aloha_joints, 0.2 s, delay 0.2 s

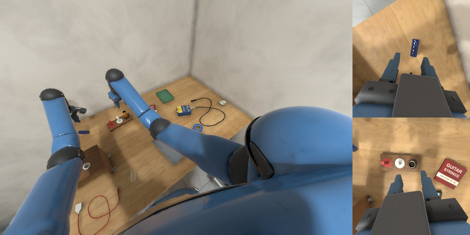R joints -20 56 65 2 -100 -5, 724 33 960, 31 15 -94, 44 -90 0, 42. L joints 6 57 53 -11 -102 53, 736 325 900, 11 20 -97, 88 -47 0, 50. Torso joints 549. Base. Camera 98 -34 1470, 56 -28 -78, -45 -89 0
[0.101, 0.991, 0.923, -0.195, -1.781, 0.921, 0.53, -0.358, 0.972, 1.134, 0.033, -1.752, -0.082, 0.45, 0.549, 0.000, 0.000, 0.000]

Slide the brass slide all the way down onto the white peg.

[0.101, 1.001, 0.933, -0.195, -1.800, 0.918, 0.53, -0.357, 0.983, 1.142, 0.034, -1.770, -0.082, 0.45, 0.515, 0.000, 0.000, 0.000]
